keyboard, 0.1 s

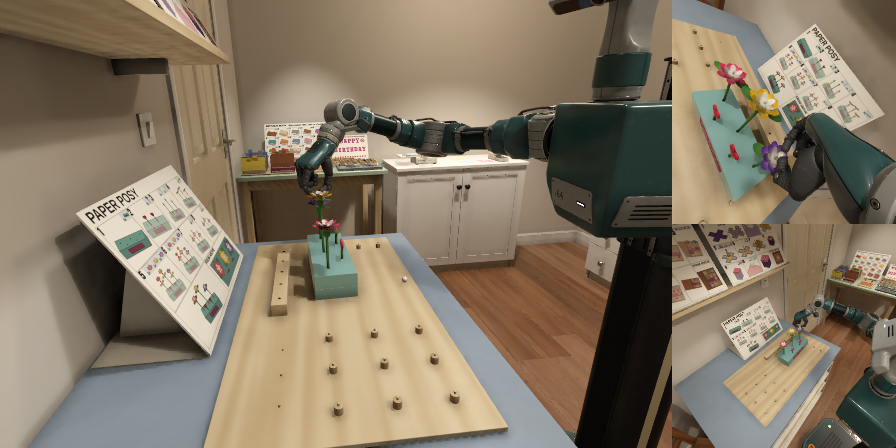R -56 227 888, 0 100 0, -75 0 -66, 1, tips 17 33 107, 19 56 109, 7 43 69, -10 41 61, -21 39 56. Base. Camera 404, -1 32 95, 100 3 0

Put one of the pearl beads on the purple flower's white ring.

> f2 x1
